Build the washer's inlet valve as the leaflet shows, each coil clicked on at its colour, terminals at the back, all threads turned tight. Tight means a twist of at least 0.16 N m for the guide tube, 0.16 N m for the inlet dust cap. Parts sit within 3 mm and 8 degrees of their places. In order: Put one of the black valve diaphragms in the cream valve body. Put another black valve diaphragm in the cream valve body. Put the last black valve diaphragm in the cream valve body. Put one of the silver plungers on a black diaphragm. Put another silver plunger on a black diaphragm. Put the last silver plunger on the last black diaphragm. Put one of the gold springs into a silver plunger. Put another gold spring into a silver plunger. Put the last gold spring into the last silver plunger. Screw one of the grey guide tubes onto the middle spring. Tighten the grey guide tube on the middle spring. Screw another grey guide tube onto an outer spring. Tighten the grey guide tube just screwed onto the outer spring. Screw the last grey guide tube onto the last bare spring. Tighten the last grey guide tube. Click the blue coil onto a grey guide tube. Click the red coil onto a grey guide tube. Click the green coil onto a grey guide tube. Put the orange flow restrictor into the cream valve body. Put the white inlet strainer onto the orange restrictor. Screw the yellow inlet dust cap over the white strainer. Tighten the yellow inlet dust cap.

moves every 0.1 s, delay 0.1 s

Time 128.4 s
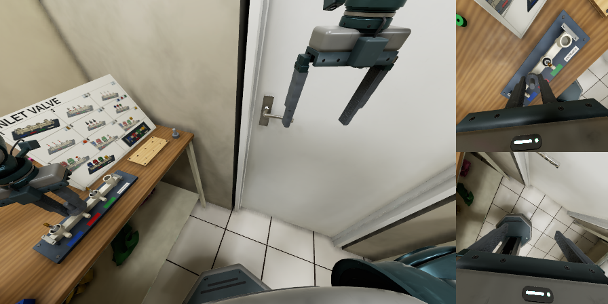C546 R549552328500600500600500506128e621474283 L379617303500600500596500529033e332546232

L500499499500541501500
hold
L500499499500508500500
hold
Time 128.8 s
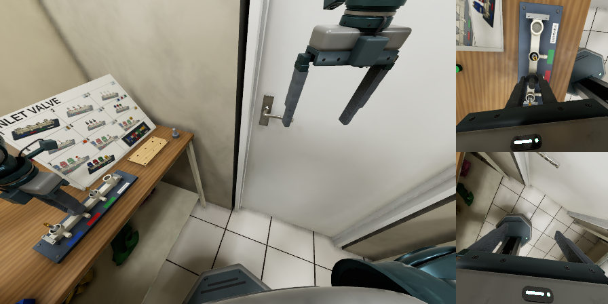C546 R549552328500600500600500506128e621474283 L379617303500600500599500487033e332546233

hold
hold
L500499500500500500510
hold
hold
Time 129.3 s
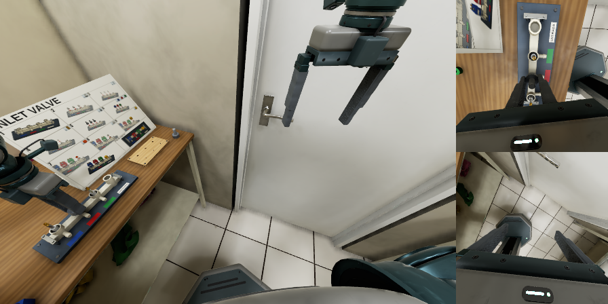C546 R549552328500600500600500506128e621474283 L379617303500600500599500485042e332546233

L501499499
hold
hold
hold
L501499499500481500500
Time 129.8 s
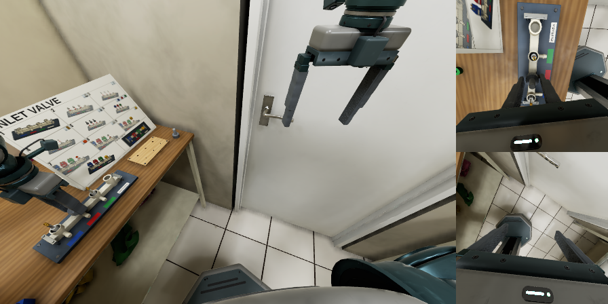C546 R549552328500600500600500506128e621474283 L379617303500600500599500485042e332546233

L501499499500462500500
L501499499500448500500
L500499499500444500500e501497502
L500499499500442500500
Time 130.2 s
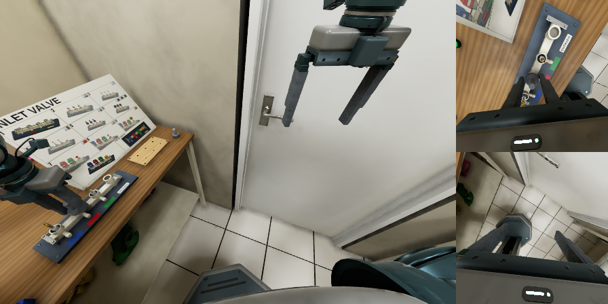C546 R549552328500600500600500506128e621474283 L379617303500600500593500537042e332546233

L501499500500442500500
L501499499500442500500
L501499499500443500500
L501499499500443500500
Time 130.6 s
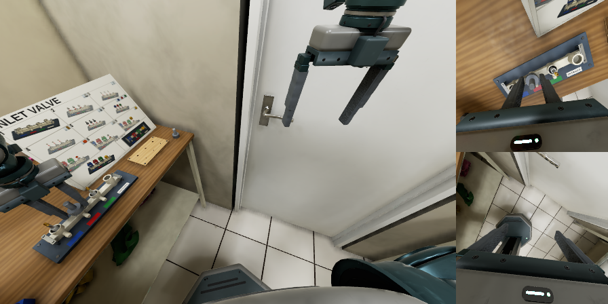C546 R549552328500600500600500506128e621474283 L379617303500600500548500588042e332546233

L501499499501446500500e501497501
L501499499500461500500
hold
hold
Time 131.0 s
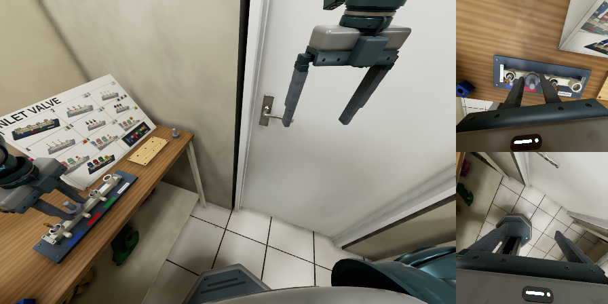C546 R549552328500600500600500506128e621474283 L379617303500600500499500600042e332545233

hold
hold
L500499499501500500460
L500499499501500500460
L501499499500500500467
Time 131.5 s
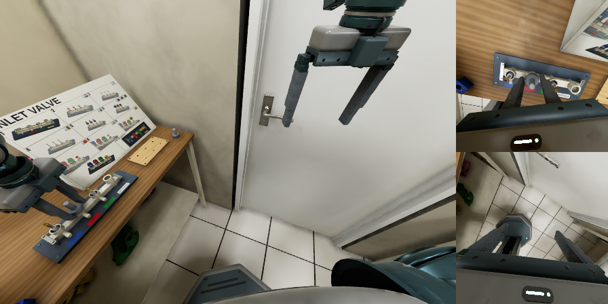C546 R549552328500600500600500506128e621474283 L379617303500600500498500600033e332545233

hold
L501499499500503500500
L501499499501519500500
L501499499500538500500
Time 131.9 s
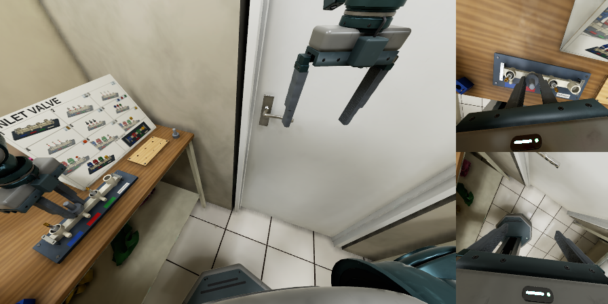C546 R549552328500600500600500506128e621474283 L379617303500600500500500600033e332546233

L501499499500553500500
L500499499500558501500
L500499499500560501500
L501499499500560500500
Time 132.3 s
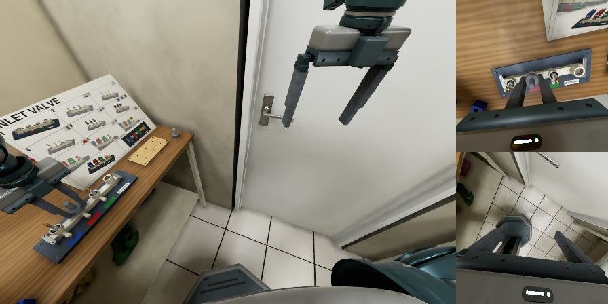C546 R549552328500600500600500506128e621474283 L379617303500600500547500588033e332546233

L501499498500560500500e501497501
L501499498500560500500
L500499499500560501500
L500499499500556501500
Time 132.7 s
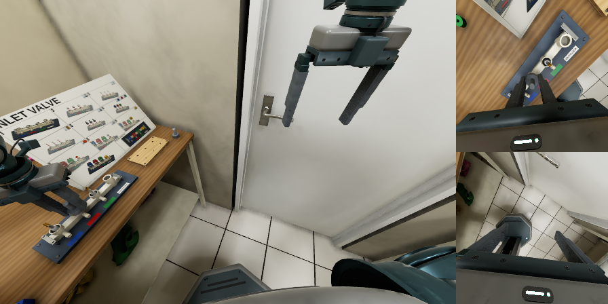C546 R549552328500600500600500506128e621474283 L379617303500600500596500528033e332546232

L500499500500541501500
L500499499500523500500
hold
hold
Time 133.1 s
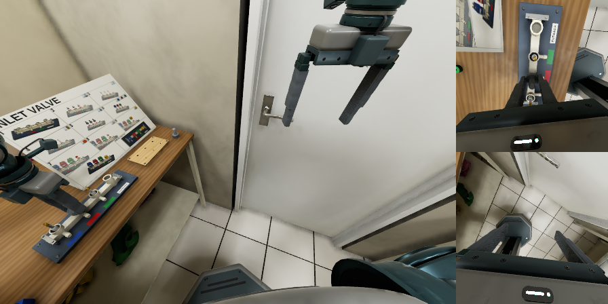C546 R549552328500600500600500506128e621474283 L379617303500600500599500485032e332546233

hold
L500499499500500500510
hold
hold
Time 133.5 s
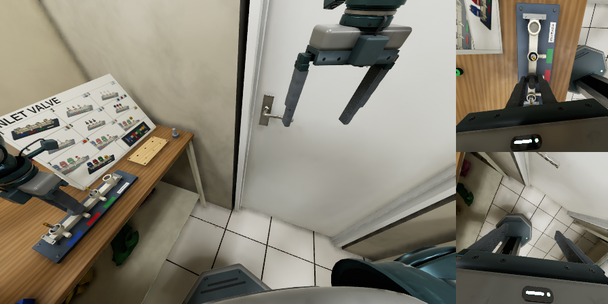C546 R549552328500600500600500506128e621474283 L379617303500600500599500484042e332546233

hold
hold
hold
L501499499500481500500
L501499499500461500500
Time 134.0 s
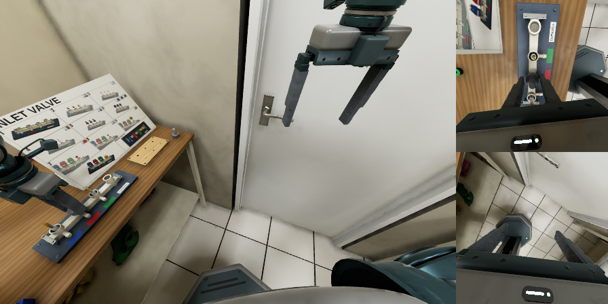C546 R549552328500600500600500506128e621474283 L379617303500600500599500489042e332546233

L501499499500447500500
L501499500500443500500e500496501
L501499499500442500500
L501499499500442500500
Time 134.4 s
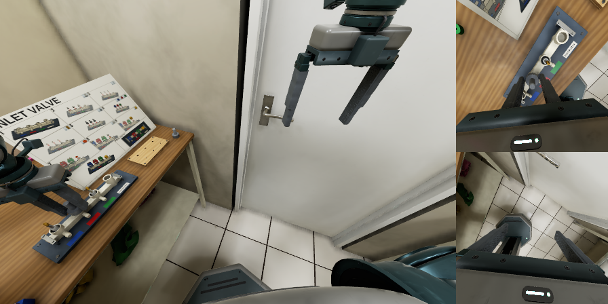C546 R549552328500600500600500506128e621474283 L379617303500600500585500552042e332546233

L501499499500442500500
L500499500500442500500
L500499499500442500500
L501499499500445500500
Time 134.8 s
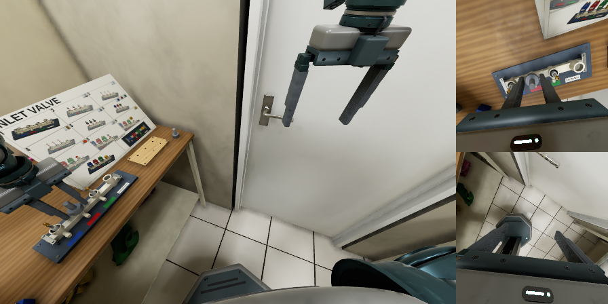C546 R549552328500600500600500506128e621474283 L379617303500600500540500592042e332546233

L501499499500461500500
hold
hold
hold
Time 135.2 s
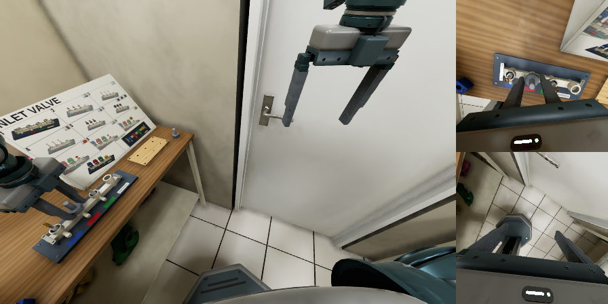C546 R549552328500600500600500506128e621474283 L379617303500600500498500600042e332546233

hold
L501499499501500500460
L501499499500500500460
L501499499500500500467
hold
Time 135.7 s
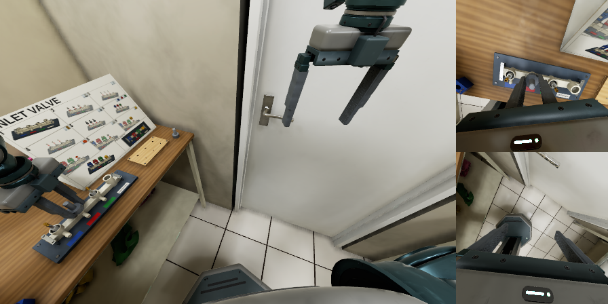C546 R549552328500600500600500506128e621474283 L379617303500600500498500600033e332546233

L501499499501503500500
L501499499500519500500e500497501
L501499499500538500500
L501499499500553501500
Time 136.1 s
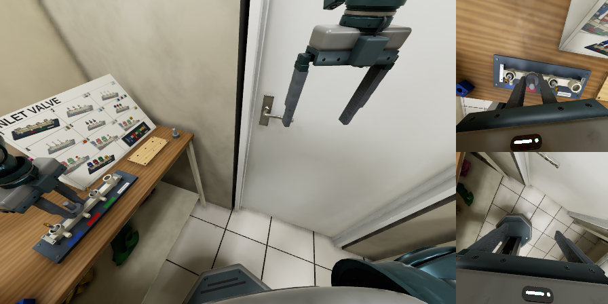C546 R549552328500600500600500506128e621474283 L379617303500600500516500599033e332546233

L501499499500557501500
L501499499500560500500
L500499499500560500500e501497501
L500499499500560500500
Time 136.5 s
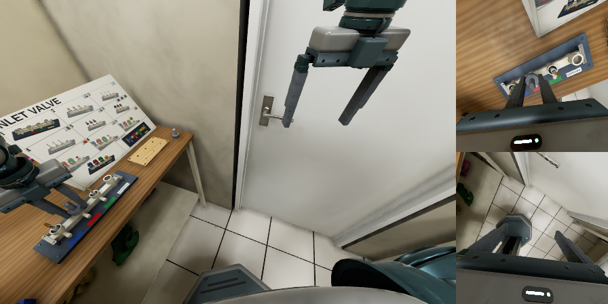C546 R549552328500600500600500506128e621474283 L379617303500600500575500567033e332546233

L500498499500560501500
L501498498500560501500
L500499498500556501500
L500499499500541500500
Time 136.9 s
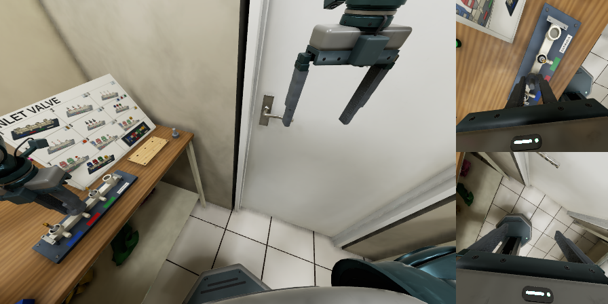C546 R549552328500600500600500506128e621474283 L379617303500600501600500505034e332546232

L500499499500523500500
hold
hold
hold
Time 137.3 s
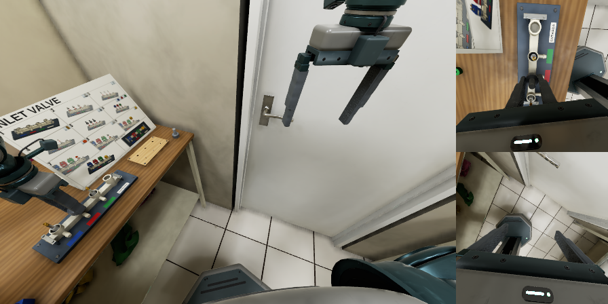C546 R549552328500600500600500506128e621474283 L379617303500600500599500485032e332546232

L500499499500500501510
hold
hold
hold
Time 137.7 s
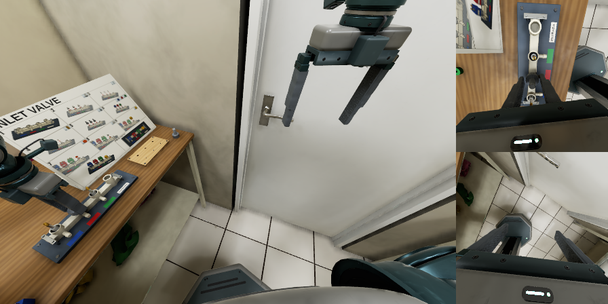C546 R549552328500600500600500506128e621474283 L379617303500600500599500485042e332546233

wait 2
L501499499500481500500
L501499499500461500500
L501499499500447500500e500496501
L501499499500443500500
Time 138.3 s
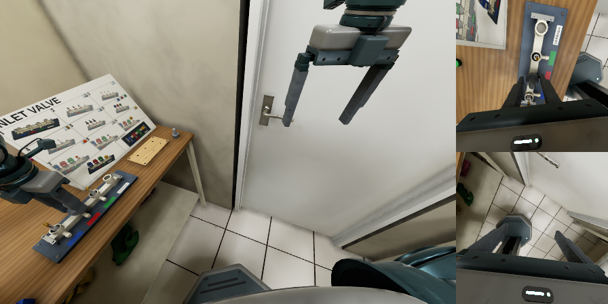C546 R549552328500600500600500506128e621474283 L379617303500600500599500512042e332546233

L501499500500443500500
L501499500500443500500
L500499499501443500500
L500499499501442500500
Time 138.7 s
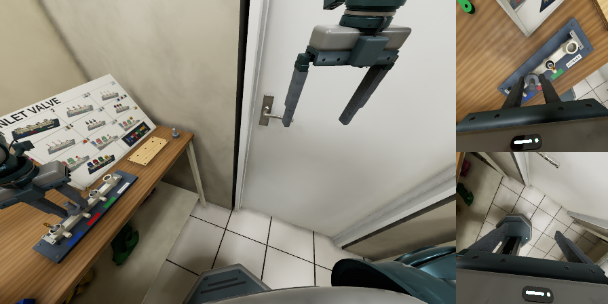C546 R549552328500600500600500506128e621474283 L379617304499600500569501572042e332546233

L501499499501442500500
L501498499500445499500e500498500
L501499499500462499500
L501499499500480500500
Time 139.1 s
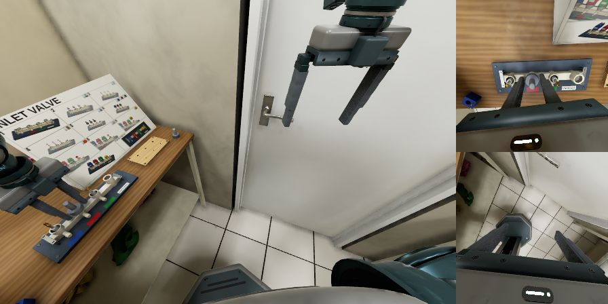C546 R549552328500600500600500506128e621474283 L379617303500600500516500599042e332546233

hold
hold
hold
L500499500500500500460
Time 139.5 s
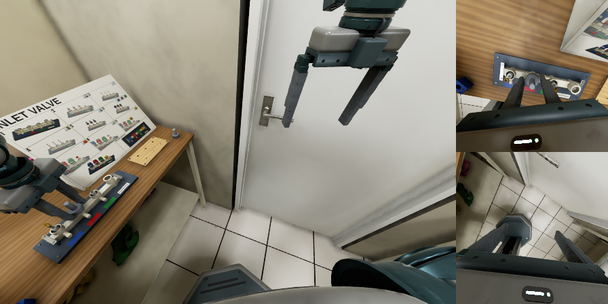C546 R549552328500600500600500506128e621474283 L379617303500600500498500600042e332546233

L500499500500500500460
L500499499500500500490
L500499499501500500490
L500499499500503500490
L500499499500519500500
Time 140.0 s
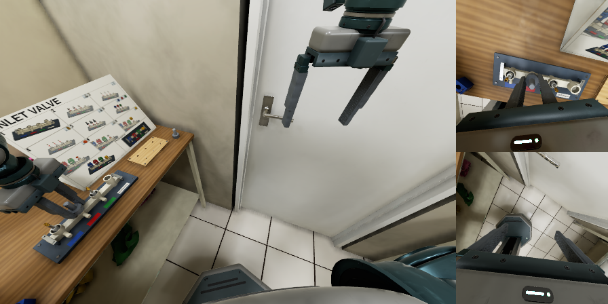C546 R549552328500600500600500506128e621474283 L379617303500600500498500600033e332546233

L500499499500539500500
L501499499500553500500
L501499499500558500500
L502499498500560500500e500499500
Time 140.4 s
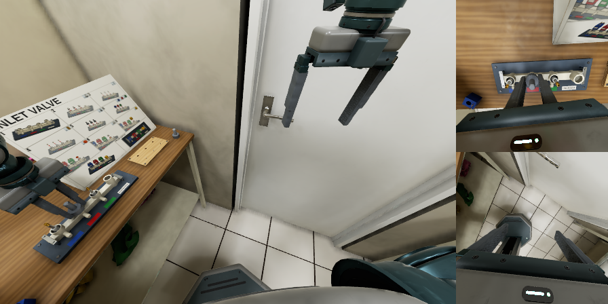C546 R549552328500600500600500506128e621474283 L379617304500600500539500592033e332547233

L501499498500560500500
L501499498500560501500
L500499499500560501500
L500499499500560501500e500497501
